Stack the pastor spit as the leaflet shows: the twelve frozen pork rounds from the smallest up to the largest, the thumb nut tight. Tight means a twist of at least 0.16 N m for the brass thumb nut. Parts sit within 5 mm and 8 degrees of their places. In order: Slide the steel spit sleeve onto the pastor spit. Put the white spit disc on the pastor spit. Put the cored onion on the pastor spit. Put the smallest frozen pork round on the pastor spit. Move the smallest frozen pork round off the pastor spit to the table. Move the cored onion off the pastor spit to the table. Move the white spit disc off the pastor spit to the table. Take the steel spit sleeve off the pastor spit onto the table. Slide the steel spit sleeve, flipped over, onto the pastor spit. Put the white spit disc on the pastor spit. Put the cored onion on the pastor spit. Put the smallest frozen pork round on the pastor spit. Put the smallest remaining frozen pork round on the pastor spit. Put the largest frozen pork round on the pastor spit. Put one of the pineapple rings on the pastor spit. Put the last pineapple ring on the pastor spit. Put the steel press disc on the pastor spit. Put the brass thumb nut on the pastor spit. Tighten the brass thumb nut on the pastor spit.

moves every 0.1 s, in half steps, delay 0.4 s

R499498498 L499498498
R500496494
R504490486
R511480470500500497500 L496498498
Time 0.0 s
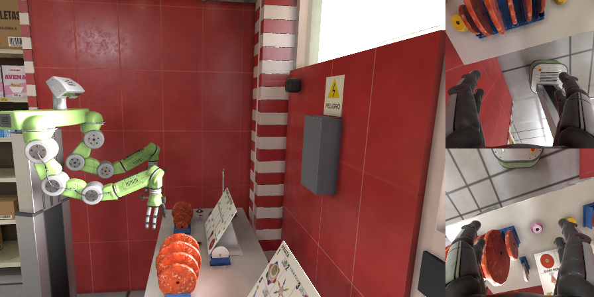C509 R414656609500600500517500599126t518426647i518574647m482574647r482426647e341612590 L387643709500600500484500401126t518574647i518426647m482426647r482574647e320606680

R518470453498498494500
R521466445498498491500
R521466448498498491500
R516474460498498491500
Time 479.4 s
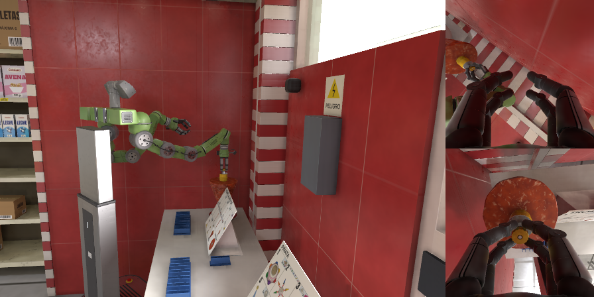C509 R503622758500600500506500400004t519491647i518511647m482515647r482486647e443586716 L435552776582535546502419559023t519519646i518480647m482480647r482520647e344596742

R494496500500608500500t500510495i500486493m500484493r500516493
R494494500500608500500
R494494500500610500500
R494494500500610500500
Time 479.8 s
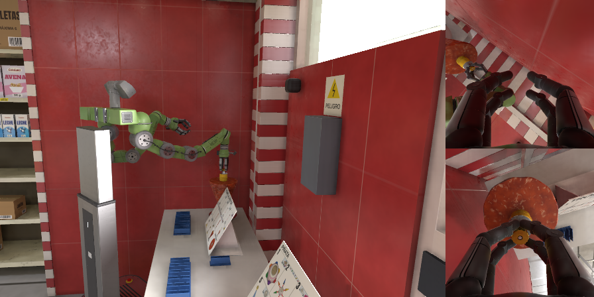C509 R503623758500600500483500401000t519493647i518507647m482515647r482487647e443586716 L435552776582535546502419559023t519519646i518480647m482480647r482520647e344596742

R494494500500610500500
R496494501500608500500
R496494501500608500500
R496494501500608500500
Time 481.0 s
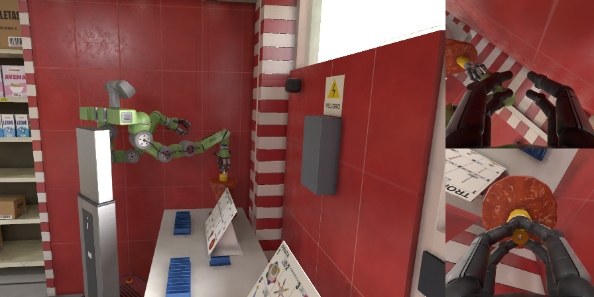C509 R503623758499600500456500590000t519495645i518506646m482511645r482490645e441576715 L435552776582535546502419559023t519519646i518480647m482480647r482520647e344596742

R499494498500608500500e504498502
R499494498500608500500e504498502
R499494498500610500500e504500502
R499494498500610500500e503500503
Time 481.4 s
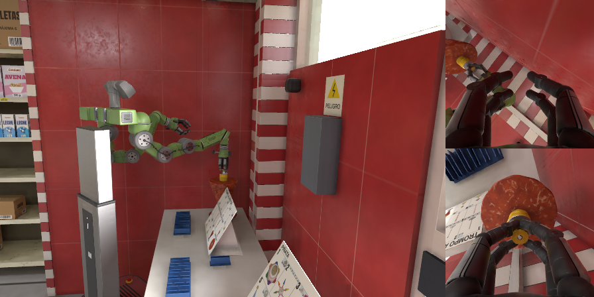C509 R502623758499600500534500594000t519494646i518506646m482511645r482490646e440573714 L435552776582535546502419559023t519519646i518480647m482480647r482520647e345596742

R499494498500610500500
R497494497500610500500e500494500
R497494497499608498500e500498500
R497492497499608498500e501498502
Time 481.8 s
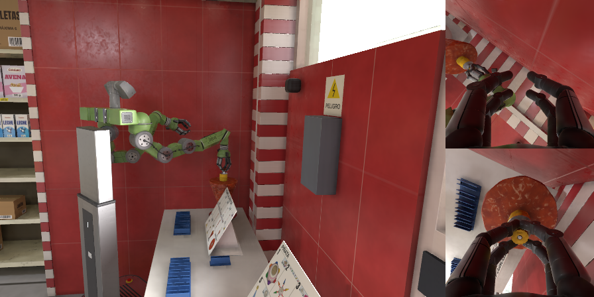C509 R502623759499600500587501550000t519494646i518506646m482511645r482490646e440573714 L435552776582535546502419559023t519519646i518480647m482480647r482520647e345596742

R497492497500610500500e503502503 Le501496502
R497494497500610500500e503496503
R496494498500604500500i500487493e504490505
R496492498499580498500t499503498i500493496m500492497r500509496
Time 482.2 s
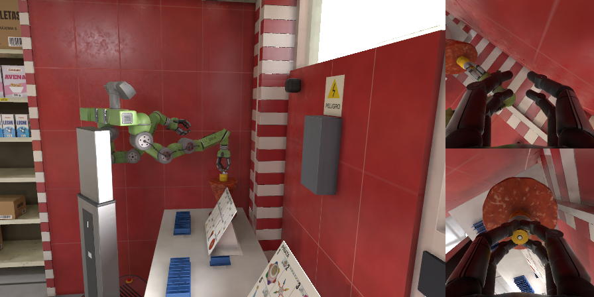C509 R503623759499600501596501471000t519494646i518506646m482511645r482490646e440572714 L435552776582535546502419559023t519519646i518480647m482480647r482520647e345596742

R496492498500552500500t499494500i500505499m500501499r500499499
R496494498500526500500t499487501i500513501m500507501r500492501
Rt500487501i500514502m500508501r500491501
Rt500491501i500513502m500508501r500492501
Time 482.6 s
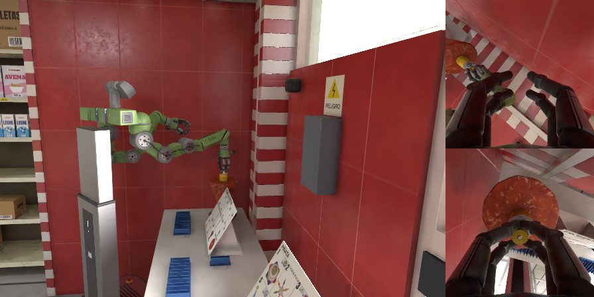C509 R503623759500600501537501407000t519494646i518506646m482511645r482490646e440572714 L435552776582535546502419559023t519519646i518480647m482480647r482520647e344596742

Rt500497500i500505500m500504500r500496500
Ri500501500m500501500r500499500
Rt500501500i500499500m500499500r500501500
R494498500500476500500i500499500
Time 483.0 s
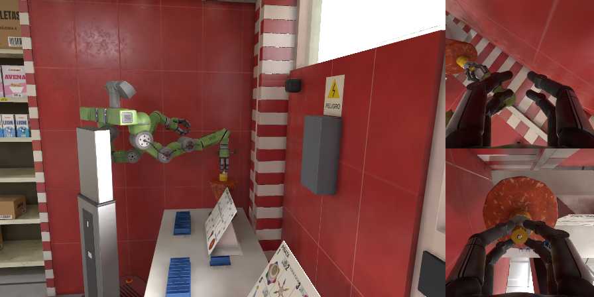C509 R503622758500600501514501401017t518483646i518516646m482517646r482483647e440570714 L435552776582535546502419559023t519519646i518480647m482480647r482520647e344596742

R494496500500432500500e504518505 Le501498502
R496498498499402498500
R496498498499392498500
R497498500500392500500
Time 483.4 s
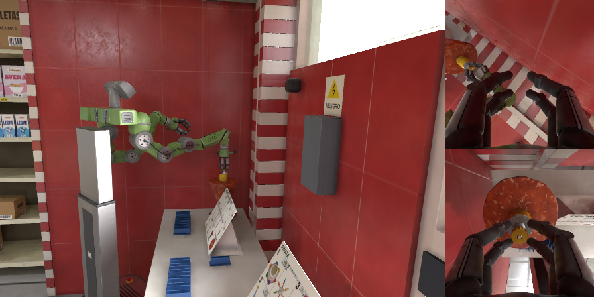C509 R503622758500600500514500401024t518480646i518520647m482520646r482480647e440570714 L436552776582535546502419559023t519519646i518480647m482480647r482520647e344596742

R496498498500392500500
R496496498502392499500
R494498500500390500500
R496498498500392500500
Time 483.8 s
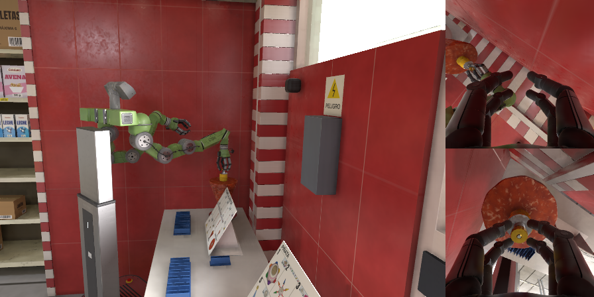C509 R503622758500600500562500421023t518481647i518520647m482520646r482481647e440574714 L435552776582535546502419559023t519519646i518480647m482480647r482520647e344596742

R497498500500392500500
R496498498500392500500
R494498500500390500500
R494498500502390499500
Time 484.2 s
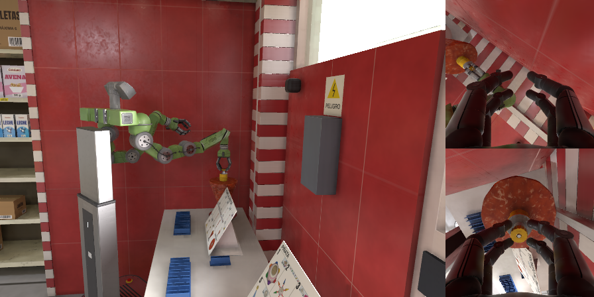C509 R503622758500600500600500500023t518481647i518520647m482520646r482481647e441578715 L435552776582535546502419559023t519519646i518480647m482480647r482520647e344596742

R496498498500392497500
R496498498499392498500
R496498501499392498500
R496496501500392500500
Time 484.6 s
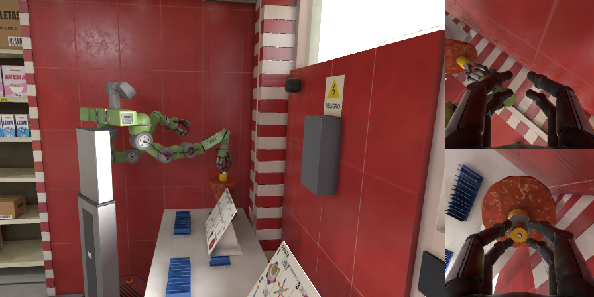C509 R503622758500600500569500573023t518481647i518520647m482520646r482481647e442580715 L435552776582535546502419559023t519519646i518480647m482480647r482520647e344596742

R496498498500392500500
R496498498500392500500e501498502
R496496498499390498500e501492502 Le507502502
R496496498500392497500
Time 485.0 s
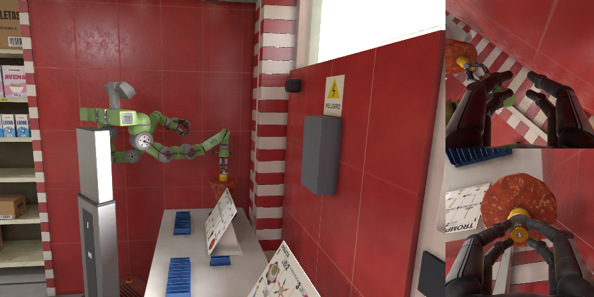C509 R503622758500600500505500600023t518481647i518520647m482520646r482481647e442583716 L435552776582535546502419559023t519519646i518480647m482480647r482520647e344596742

R494500500500392500500
R496496498500390500500e503500503
R496496498499390498500
R494498500500390497500
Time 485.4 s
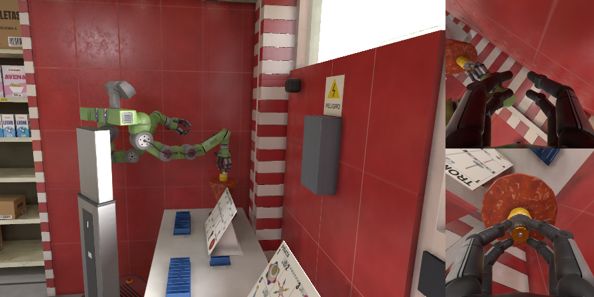C509 R503622758500600500425500566023t518481647i518520647m482520646r482481647e442583716 L435552776582535546502419559023t519519646i518480647m482480647r482520647e345596742

R494498500502392499500
R496496498500392500500
R496496498500392500500
R494498500499392498500
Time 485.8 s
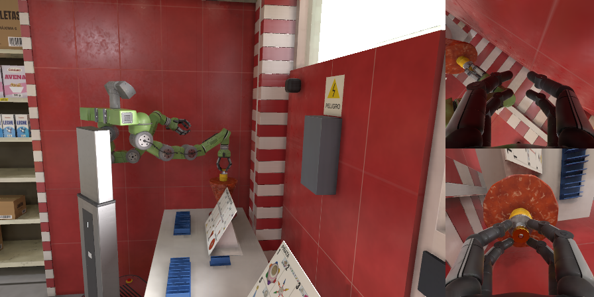C509 R503622758500600500400500491023t518481647i518520647m482520646r482481647e443584716 L436552776582535546502419559023t519519646i518480647m482480647r482520647e345596742

R494498500500390497500
R494498500502406499500t500505500i500495500m500495500r500506500
R495498497500434500500
R495500497500462500500t500505500i500495500m500495500r500506500
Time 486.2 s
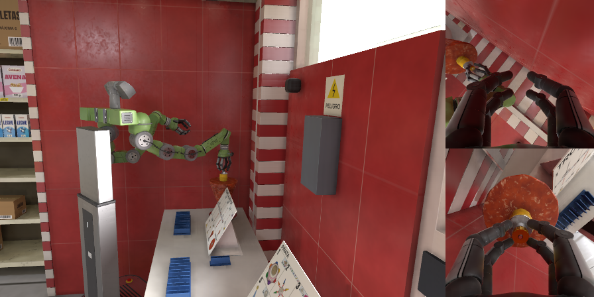C509 R503622758500600500430500429023t518481647i518520647m482520646r482481647e443585716 L435552776582535546502419559023t519519646i518480647m482480647r482520647e345596742

Rt500505500i500495500m500495500r500506500
R496498498t500505500i500495500m500495500r500506500
R496496498t500505500i500495500m500500499r500501499
Rt500505500i500495500m500501500
